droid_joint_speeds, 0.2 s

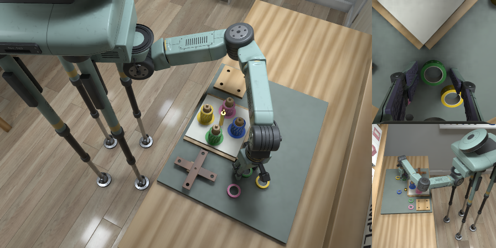R joints -7 105 88 95 75 91 -19, 615 -354 897, 0 0 -100, 94 34 0, 58. Torso joints 618. Base. Camera 419 -686 1819, -2 48 -88, 100 3 0

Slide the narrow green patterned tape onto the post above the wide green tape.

[0.00, 0.00, 0.00, 0.00, 0.00, 0.00, 0.00, 0.67, 0.000, 0.000, 0.000, 0.00]
